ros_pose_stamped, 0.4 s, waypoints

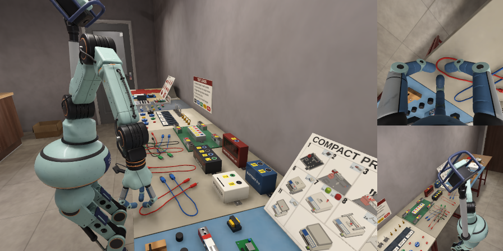R 225 -472 31, -1 -1 -100, 95 32 -1, 21, tips 0 -18 133, 16 9 133, -16 10 133. Base. Camera 242 -1034 499, 25 91 -33, 96 -27 -1
pose: {position: {x: 0.2245, y: -0.4716, z: 0.0312}, orientation: {x: -0.584, y: -0.812, z: 0.006, w: 0.000}}
gripper: {position: 0.0208}
thumb: {thumb_x: 0.0000, thumb_y: -0.0182, thumb_z: 0.1326}
index: {index_x: 0.0158, index_y: 0.0092, index_z: 0.1327}
middle: {middle_x: -0.0161, middle_y: 0.0095, middle_z: 0.1328}
base: {forward: 0.0000, left: 0.0000, turn_left: 0.000}

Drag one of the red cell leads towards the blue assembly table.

pose: {position: {x: 0.2246, y: -0.4717, z: 0.0015}, orientation: {x: -0.596, y: -0.803, z: 0.006, w: 0.000}}
gripper: {position: 0.0212}
thumb: {thumb_x: 0.0000, thumb_y: -0.0181, thumb_z: 0.1332}
index: {index_x: 0.0156, index_y: 0.0088, index_z: 0.1330}
middle: {middle_x: -0.0164, middle_y: 0.0096, middle_z: 0.1330}
